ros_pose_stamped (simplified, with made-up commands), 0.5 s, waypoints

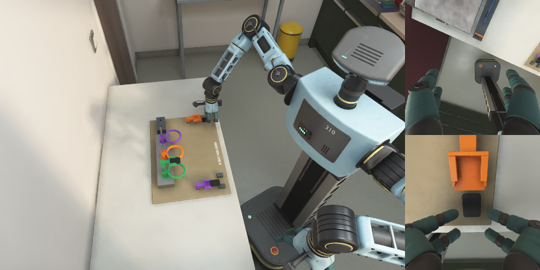R 217 -503 17, 0 -1 -100, -39 -92 0, 39, tips 19 -28 112, 19 28 112, -19 28 112, -19 -28 112. L 441 265 356, 0 0 -100, 0 -100 0, 112, tips 19 66 131, 19 -66 131, -19 -66 131, -19 66 131. Base. Camera 741 283 1066, -32 -53 -78, -86 52 0
right_pose: {position: {x: 0.2165, y: -0.5026, z: 0.0173}, orientation: {x: 0.980, y: -0.201, z: 0.002, w: 0.003}}
right_gripper: {position: 0.0393}
right_thumb: {thumb_x: 0.0186, thumb_y: -0.0276, thumb_z: 0.1118}
right_index: {index_x: 0.0186, index_y: 0.0279, index_z: 0.1122}
right_middle: {middle_x: -0.0186, middle_y: 0.0277, middle_z: 0.1120}
right_ring: {ring_x: -0.0186, ring_y: -0.0276, ring_z: 0.1122}
left_pose: {position: {x: 0.4415, y: 0.2647, z: 0.3558}, orientation: {x: 1.000, y: 0.001, z: -0.001, w: 0.000}}
left_gripper: {position: 0.1117}
left_thumb: {thumb_x: 0.0186, thumb_y: 0.0661, thumb_z: 0.1310}
left_index: {index_x: 0.0186, index_y: -0.0661, index_z: 0.1310}
left_middle: {middle_x: -0.0186, middle_y: -0.0661, middle_z: 0.1310}
left_ring: {ring_x: -0.0186, ring_y: 0.0661, ring_z: 0.1310}
base: {forward: 0.0000, left: 0.0000, turn_left: 0.000}

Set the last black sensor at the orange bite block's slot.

right_pose: {position: {x: 0.2136, y: -0.5006, z: 0.0075}, orientation: {x: 0.981, y: -0.196, z: -0.003, w: 0.001}}
right_gripper: {position: 0.0292}
right_thumb: {thumb_x: 0.0186, thumb_y: -0.0186, thumb_z: 0.1089}
right_index: {index_x: 0.0186, index_y: 0.0189, index_z: 0.1092}
right_middle: {middle_x: -0.0186, middle_y: 0.0187, middle_z: 0.1089}
right_ring: {ring_x: -0.0186, ring_y: -0.0186, ring_z: 0.1092}
left_pose: {position: {x: 0.4419, y: 0.2642, z: 0.3557}, orientation: {x: 1.000, y: 0.000, z: -0.001, w: 0.000}}
base: {forward: 0.0000, left: 0.0001, turn_left: 0.000}
